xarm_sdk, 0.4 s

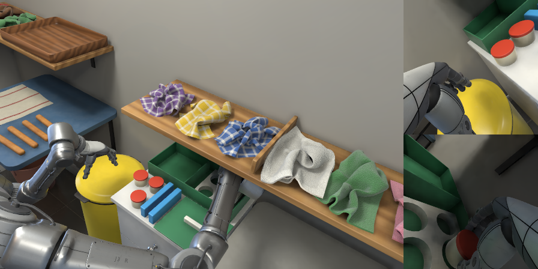R 784 -311 811, 35 15 -92, 47 83 31, 50, tips 13 15 134, 26 81 136, 6 82 135, -11 47 60. L 478 90 788, 0 0 -100, -100 0 0, 104, tips 9 10 133, 25 -112 135, 6 -113 135, -11 -113 131. Base. Camera 57 -743 1637, 62 51 -60, 68 -73 7
right.set_servo_cartesian([783.9, -310.7, 810.9, 161.4, 12.8, 146.0])
right.set_gripper_position(410)
right.move_thumb(12.8, 15.3, 134.1)
right.move_index(25.8, 81.1, 135.5)
right.move_middle(6.5, 81.8, 135.3)
right.move_ring(-10.7, 46.7, 60.5)
left.set_servo_cartesian([477.9, 90.0, 788.0, 179.9, 0.2, -90.0])
left.set_gripper_position(850)
left.move_thumb(8.8, 10.0, 133.1)
left.move_index(24.9, -112.4, 134.9)
left.move_middle(6.5, -112.6, 135.3)
left.move_ring(-11.4, -113.3, 131.3)
base.move(0.0, 0.0, 0.0)

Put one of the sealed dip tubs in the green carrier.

right.set_servo_cartesian([785.4, -310.6, 808.8, 162.0, 12.0, 146.1])
right.set_gripper_position(287)
right.move_thumb(12.8, 28.3, 132.0)
right.move_index(24.8, 76.1, 134.3)
right.move_middle(6.3, 75.0, 133.4)
right.move_ring(-10.7, 46.0, 60.8)
left.set_servo_cartesian([477.9, 90.0, 788.1, 179.9, 0.1, -90.0])
